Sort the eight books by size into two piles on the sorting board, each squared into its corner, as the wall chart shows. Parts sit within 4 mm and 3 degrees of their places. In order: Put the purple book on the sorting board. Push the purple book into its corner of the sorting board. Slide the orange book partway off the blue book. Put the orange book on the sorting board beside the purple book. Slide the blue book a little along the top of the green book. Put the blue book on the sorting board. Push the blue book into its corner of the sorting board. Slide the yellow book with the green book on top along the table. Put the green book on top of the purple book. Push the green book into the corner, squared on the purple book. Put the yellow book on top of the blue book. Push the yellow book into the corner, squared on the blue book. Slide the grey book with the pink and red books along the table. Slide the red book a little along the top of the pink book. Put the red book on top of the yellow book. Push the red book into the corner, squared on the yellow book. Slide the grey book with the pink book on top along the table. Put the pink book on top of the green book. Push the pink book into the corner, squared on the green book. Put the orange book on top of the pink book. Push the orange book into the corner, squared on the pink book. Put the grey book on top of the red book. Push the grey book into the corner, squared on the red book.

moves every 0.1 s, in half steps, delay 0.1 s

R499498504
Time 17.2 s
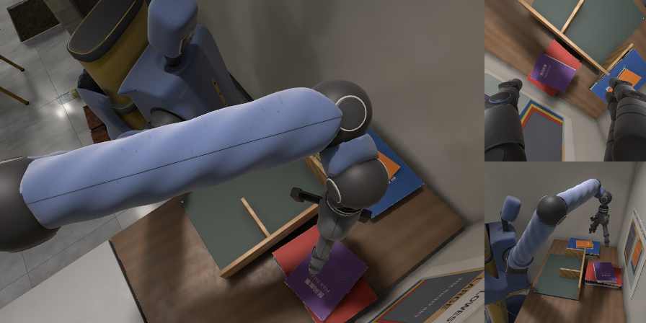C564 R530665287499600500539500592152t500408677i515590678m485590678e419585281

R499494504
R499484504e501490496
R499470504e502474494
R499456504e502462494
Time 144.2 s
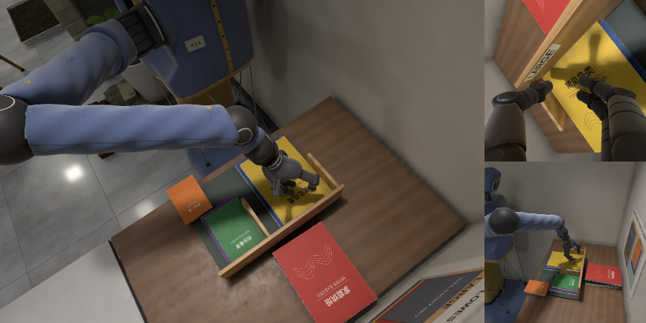C564 R522723331544589491413545518045t500466677i515533678m485533678e387601320

hold
hold
R499494502
R501482502
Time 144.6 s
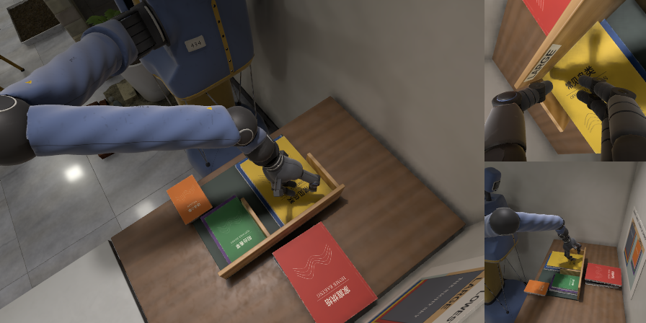C564 R523723331544589491413545518045t500466677i515533678m485533678e387601320

R501464502
R500434494500496500500
R495410478500492500500t500496500i500504500m500504500e459468520
R491412448499484498500t500487500i500513500m500513500e448480515
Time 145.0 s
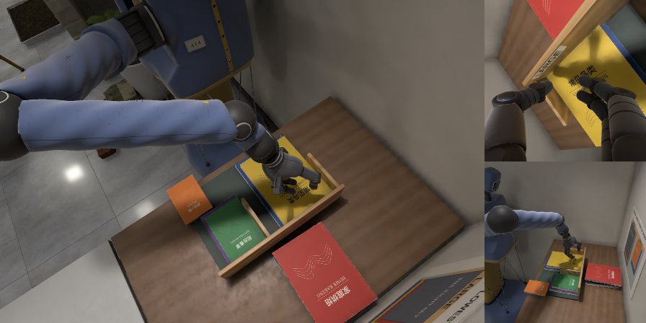C564 R523713329545589492412545517045t500466677i515533678m485533678e382596324

R488430418499474498500t500480500i500520500m500520500e445502504
R487466393501466498500t500483500e454524492
R485498382501462496500e471538484
R486514380499462496500e484552475
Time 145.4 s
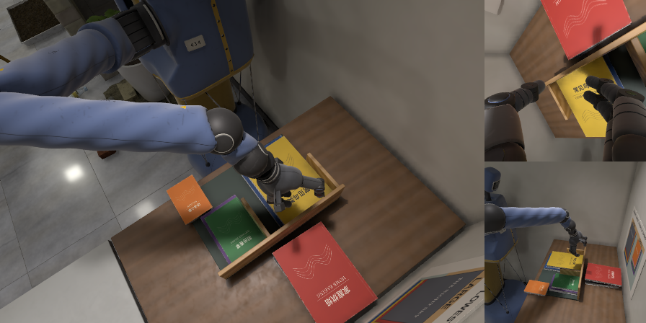C564 R520702310547588501412547498082t500447677i515551678m485551678e373598323

R484516382499462496500e496564468
R484516382499462496500
R484518382499462496500e533544476
R487522385501462496500e554546475
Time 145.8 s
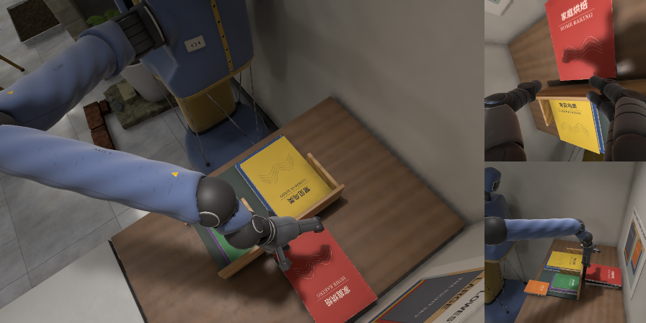C564 R516706284547587516418550473085t500445677i515553678m485553678e376609318

R488532389501464496500e572540478
R490550406499470498500e575550476
R492562430499478498500e570554477
R494556461500488500500e548544484
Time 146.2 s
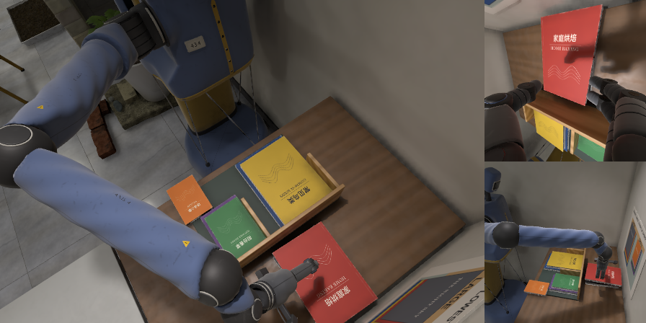C564 R513715262544585529428553454085t500445677i515553678m485553678e390618313

R497536487498496499500e525528490
R499516502
R501504502
R501498502
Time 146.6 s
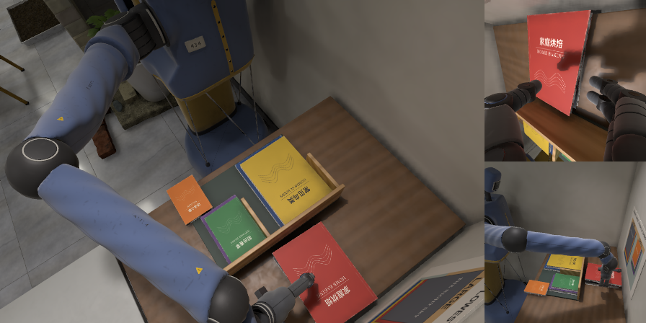C564 R512722258544585531431553452085t500445677i515553678m485553678e392621312

hold
hold
hold
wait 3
R503496503
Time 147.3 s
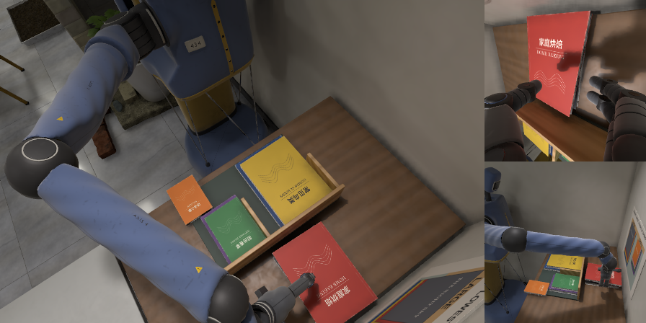C564 R512723258544585530430553452085t500445677i515553678m485553678e392621312

hold
R501496504
hold
hold
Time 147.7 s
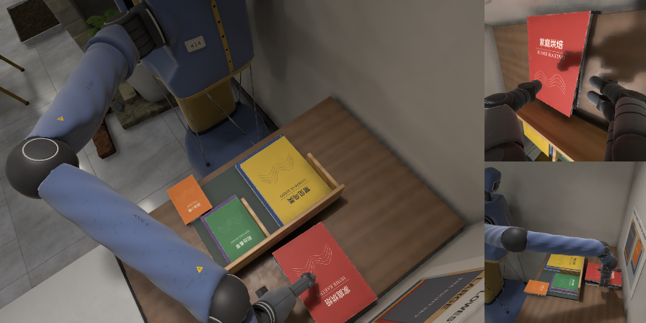C564 R512723258544585530430553452085t500445677i515553678m485553678e392621312

R503512505500498500500
R509532506
R513554507
R516562510
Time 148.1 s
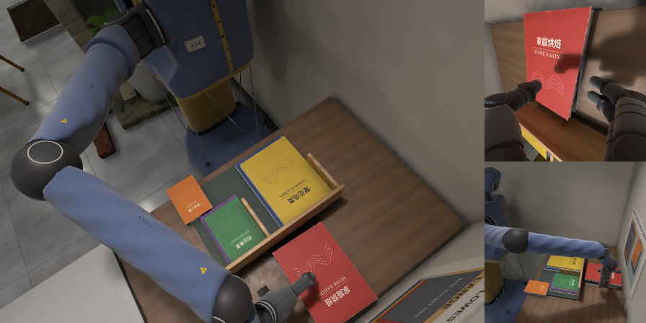C564 R514729259543585531431553451085t500445677i515553678m485553678e394625311

R521546514
R528522520
R529504522
R529498524
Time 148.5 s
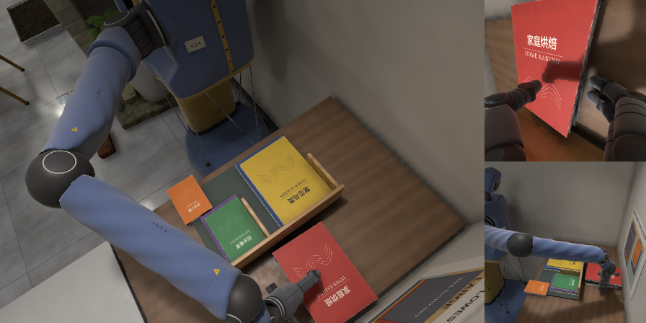C564 R519737262543585531431553451086t500445677i515553678m485553678e398629310

R536496528
R547498535
R557498542500498500500
R561500543
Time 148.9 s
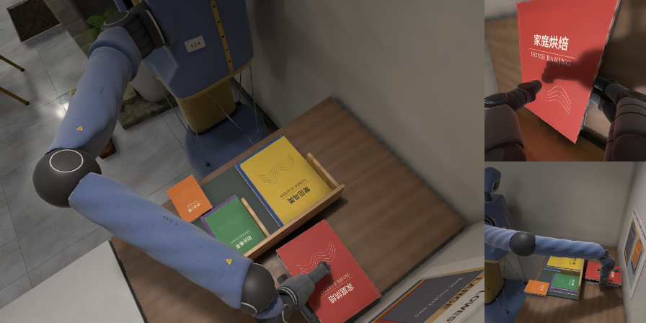C564 R526736267543585530431552451089t500445677i515557678m485556678e401629310

R561498543i500496500m500496501
R559498542i500495500
R559498542m500496501
R561498545i500495500m500496500
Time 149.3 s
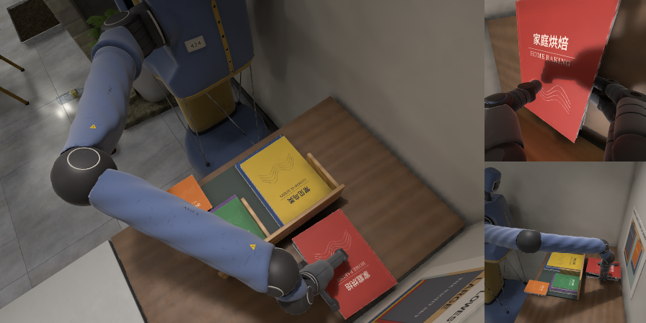C564 R540736276542585531431552450088t500445677i515556678m485555678e411630311

R561498545
R559498542i500495500m500496500
R559498542
R559498542
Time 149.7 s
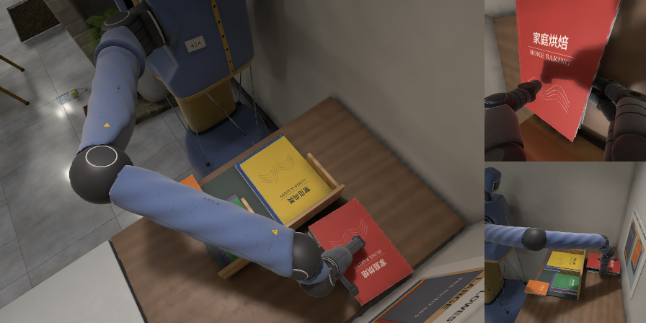C564 R551737283542585531431552450087t500445677i515555678m485554678e417631311

R561496543
R561496543i500495500
R559498544
R559498544
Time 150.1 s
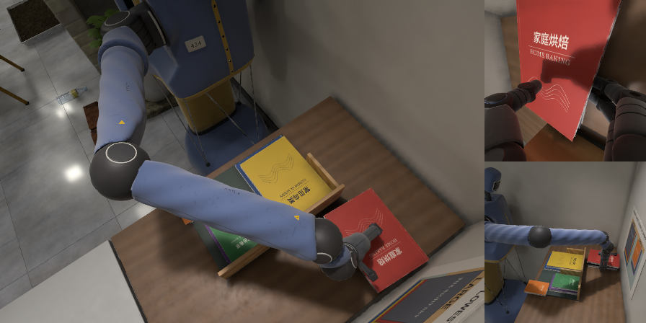C564 R565737293542585531431552450086t500445677i515554678m485553678e428632314

R559498542
R559498542i500495501m500498500
R559496542
R559496542
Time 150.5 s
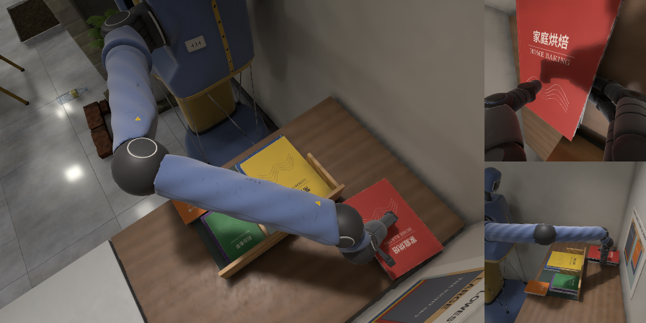C564 R576737300542585531431552450086t500445677i515554678m485553678e436633316

R559498544m500499500
R557498542
R550498536
R538498529
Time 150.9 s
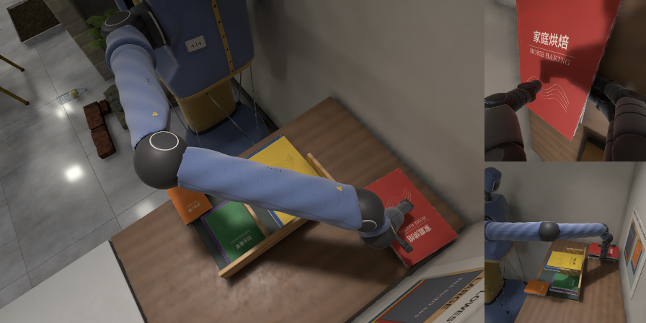C564 R589737308542585531431552450086t500445677i515553678m485553678e448635320

R522498518i500496500
hold
Rm500500499
Rm500501500
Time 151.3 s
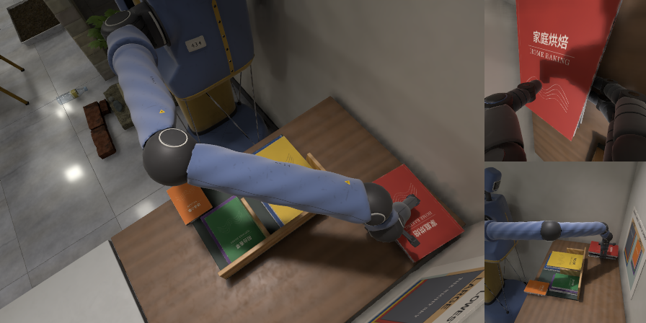C564 R592737310542585531431552450086t500445677i515553678m485553678e450635321

R499498502i500496499
R489496495
R478488488
R475458483i500499500
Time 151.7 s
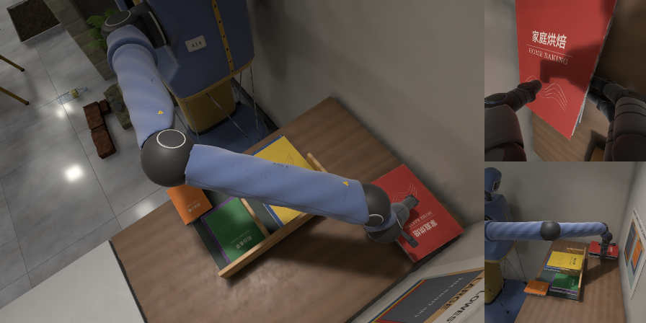C564 R589736309543585531431553450084t500445677i515550678m485554678e448635320

R478428488500504500500i500503500
R488420499499520502500
R497428510497538505500t500496500i500506500m500503500
R504456518497556510500t500488500i500513500m500512500
